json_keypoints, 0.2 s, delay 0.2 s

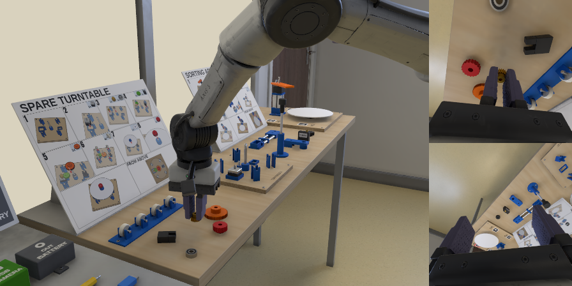R 532 101 1175, 0 0 -100, 0 100 0, 94. L 271 678 847, 0 0 -100, 57 82 0, 13. Base. Camera -443 905 1217, 90 -34 -29, -36 -93 -1
{"right": {"points": [531.9, 100.8, 1294.8, 531.9, 43.9, 1174.8, 531.8, 157.9, 1174.9]}, "left": {"points": [270.8, 677.5, 966.8, 280.1, 690.9, 846.8, 261.4, 664.1, 846.8]}, "base": [0.0, 0.0, 0.000]}

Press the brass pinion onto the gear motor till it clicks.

{"right": {"points": [532.1, 101.0, 1295.0, 532.1, 44.1, 1174.9, 532.0, 158.1, 1175.0]}, "left": {"points": [331.5, 627.1, 1010.0, 337.4, 635.5, 890.0, 325.6, 618.7, 890.0]}}
